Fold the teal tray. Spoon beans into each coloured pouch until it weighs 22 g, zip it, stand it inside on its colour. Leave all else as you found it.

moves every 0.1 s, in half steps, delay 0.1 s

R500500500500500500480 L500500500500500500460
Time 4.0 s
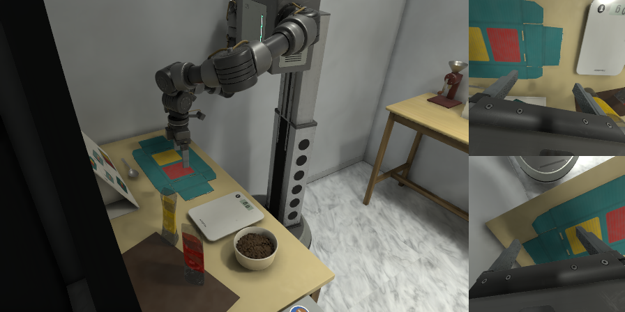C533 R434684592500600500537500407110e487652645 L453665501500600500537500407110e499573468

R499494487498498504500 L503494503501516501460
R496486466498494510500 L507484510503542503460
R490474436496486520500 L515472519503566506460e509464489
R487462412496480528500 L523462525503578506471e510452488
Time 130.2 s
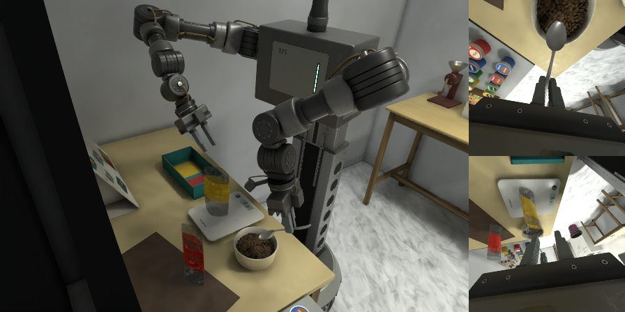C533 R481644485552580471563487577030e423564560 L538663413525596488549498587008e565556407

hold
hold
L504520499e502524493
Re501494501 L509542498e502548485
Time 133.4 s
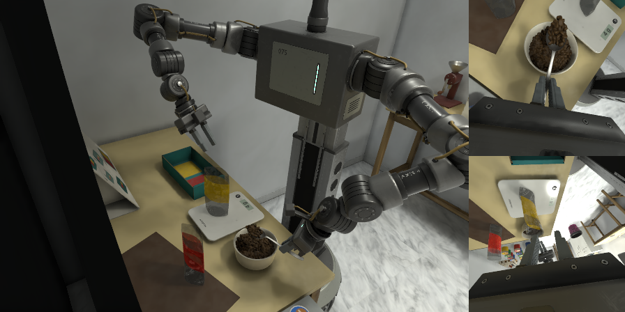C533 R480644485552580471563487577030e423564560 L535683416454584529550498587008e621592394

hold
hold
hold
L495492510500504500500
L492482521500508500500
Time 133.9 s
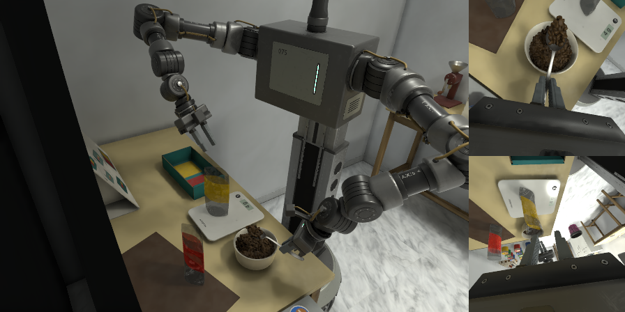C533 R480644485552580471563487577030e423564560 L535683416454584529550498587008e621592394

L485466538500514500500
L479454549500518500500
L473438560500522500500e462462494
L469428564501522499500
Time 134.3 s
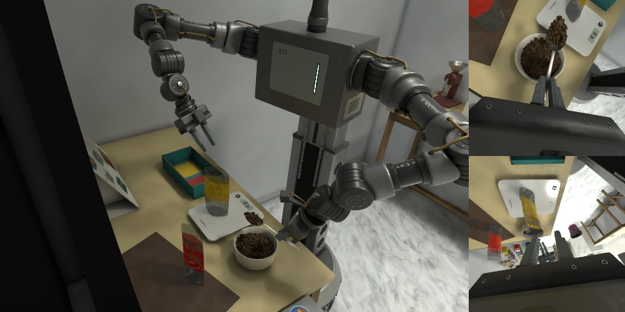C533 R480644485552580471563487577030e423564560 L532676423457584533558498581008e618590394

L463420566501520499500
L460422566501518499500
L457422566500516500500
L452426566500514500500
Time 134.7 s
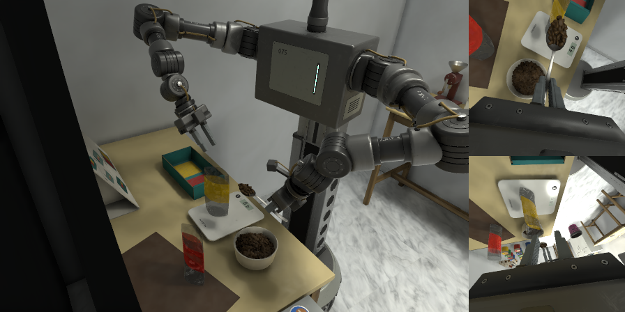C533 R480644485552580471563486577030e423564560 L524661436462584539569497573008e608581393

L447434567500512500500
L440444568500508500500e416460514
L439464564e420472516
L442482555503502500500e424486518
